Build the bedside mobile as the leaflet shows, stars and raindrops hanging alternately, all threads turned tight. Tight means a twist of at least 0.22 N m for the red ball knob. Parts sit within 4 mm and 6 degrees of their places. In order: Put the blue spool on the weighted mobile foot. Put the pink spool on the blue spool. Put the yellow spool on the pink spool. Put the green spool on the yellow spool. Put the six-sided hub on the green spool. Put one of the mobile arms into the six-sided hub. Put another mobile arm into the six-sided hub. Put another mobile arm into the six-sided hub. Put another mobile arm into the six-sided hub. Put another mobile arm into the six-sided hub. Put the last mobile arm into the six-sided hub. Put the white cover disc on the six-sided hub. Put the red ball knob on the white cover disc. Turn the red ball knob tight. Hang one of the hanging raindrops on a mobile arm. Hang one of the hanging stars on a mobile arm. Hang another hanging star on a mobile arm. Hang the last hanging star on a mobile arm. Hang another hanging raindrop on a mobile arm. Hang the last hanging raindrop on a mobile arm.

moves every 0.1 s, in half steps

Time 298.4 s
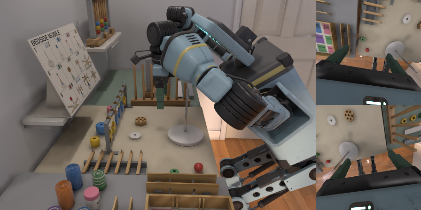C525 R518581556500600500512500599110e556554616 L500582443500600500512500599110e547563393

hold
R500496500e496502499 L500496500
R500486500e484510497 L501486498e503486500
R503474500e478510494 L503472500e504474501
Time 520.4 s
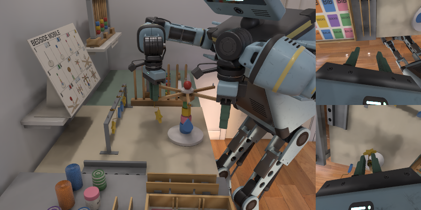C525 R493601488500600500454500589018e493543565 L543583406500600500534500594050e605553367

R493460502500514500500
R488472505500528500505
R483484507500544500500
R477494509500556500500e503488505
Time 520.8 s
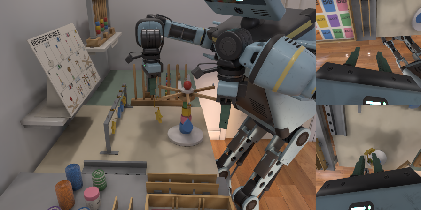C525 R490596489500600500479500598023e493539566 L543583406500600500534500594050e605553367

R472502510500564500500e503488505
R472504510500570500500
R470506511500576500500
R468512512500578500500
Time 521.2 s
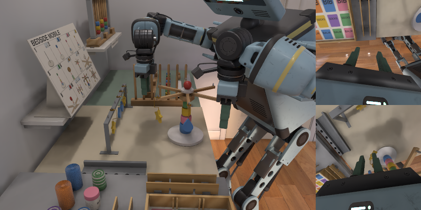C525 R483597491500600500533500594023e494538567 L543582406500600500534500594050e605553367

R468514512500580500500
R468514512500580500500e502494507
R468514512500578500500
R468514512500578500500
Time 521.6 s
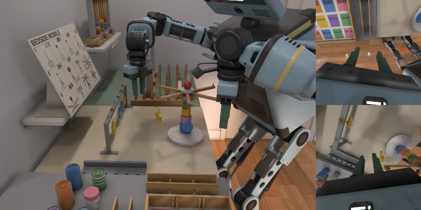C525 R476600494500600500581500559023e494537568 L543583406500600500534500594050e605552367

R468518512500580500500
R470514511499580502500
R470514511499578502500
R468516512500578500500
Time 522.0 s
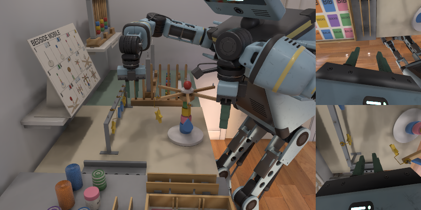C525 R469604497500600500600500502023e493539569 L543583406500600500534500594050e605553367

R468516512500580500500e501496498
R470516511500580500500
R470516511500578500500
R468518512500578500500
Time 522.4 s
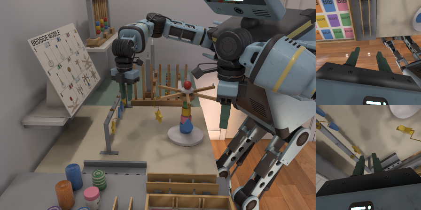C525 R462607499500600500584500445023e493539569 L543583406500600500534500594050e605553367

R468518512500580500500
R468520512500580500500
R470522511500578500500
R470524511500578500500e499504489
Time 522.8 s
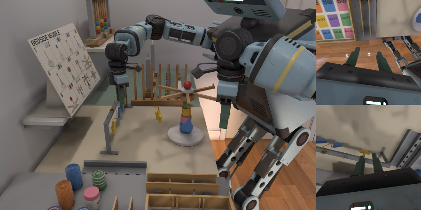C525 R455612502501600500537500407023e493541567 L543583406500600500534500594050e605553367

R472528510500572500500
R475528510499560502500
R483532507500542500500
R489530504500526500500
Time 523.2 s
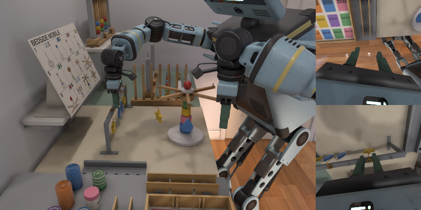C525 R451619504501600500498500400023e492544566 L543583406500600500534500594050e605553367

R496520499
R500506500
hold
hold
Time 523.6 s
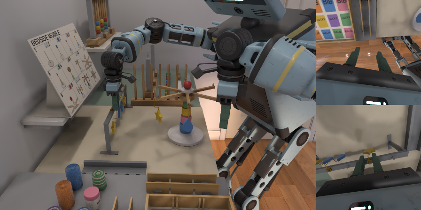C525 R451620504500600500495500400023e492545565 L543583406500600500534500594050e605553367

R499510502502502501500
R500522503
R500524503500502500500
R499518502500502500477
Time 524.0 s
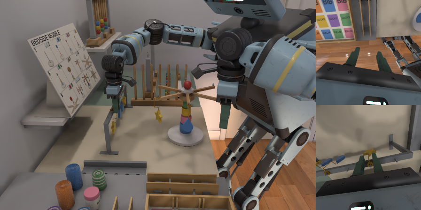C525 R451624504500600500494500400023e492547565 L543583406500600500534500594050e605553367

R499510502
R500506500
hold
hold
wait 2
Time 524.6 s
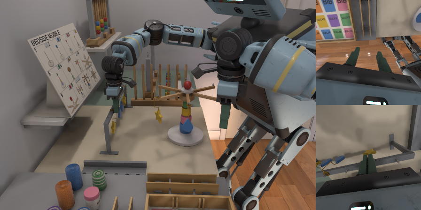C525 R450625504500600500493500400003e492547565 L543583406500600500534500594050e605553367

R501488498
R503474500
R511468499
R523472498
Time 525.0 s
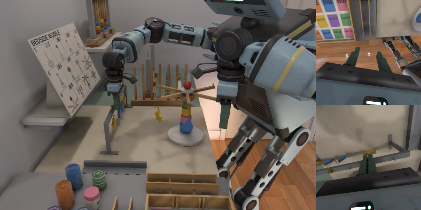C525 R452620504500600500493500400003e492545566 L543583406500600500534500594050e605553367

R533476499
R540474503
R544464517
R545450534
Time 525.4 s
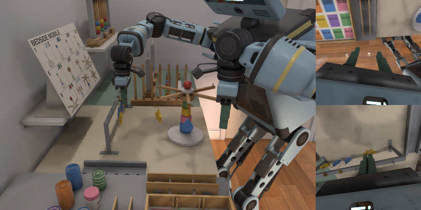C525 R461613506499600500494500400003e493539572 L543583406500600501534499594050e605553367

R541440551e520456562
R531436559
R521448550
R512466535
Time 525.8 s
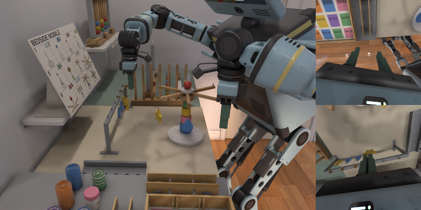C525 R467601517500600500493500400003e498531585 L543583406500600501534500594050e605552367

R506484518
hold
R500500500
hold
hold
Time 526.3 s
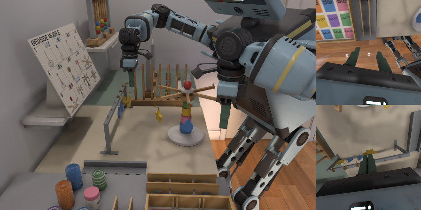C525 R467599519500600500493500400003e499531588 L543583406500600500534500594050e605552367

B496496503
B489490508
B480484514
B473477519
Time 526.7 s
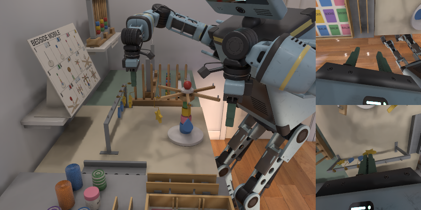C525 R471600521500600501497501400003e500531590 L549583411500600501531499595050e611552372

B468472524
B464468527
B461466528
B461466528
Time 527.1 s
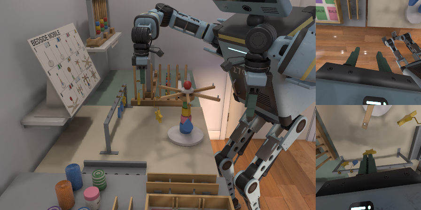C525 R481599529500600500505500400003e504531600 L568583426500600501523499597050e632552391

B462467528
B465469526
B469473523
B474478519
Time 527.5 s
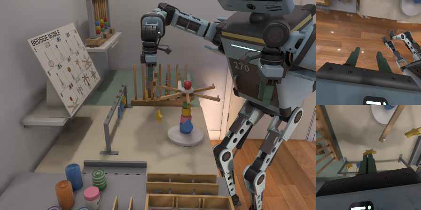C525 R489599537500600500512500401003e506531609 L584582441500600500516500599050e651552412

B481484514
B489490508
hold
hold
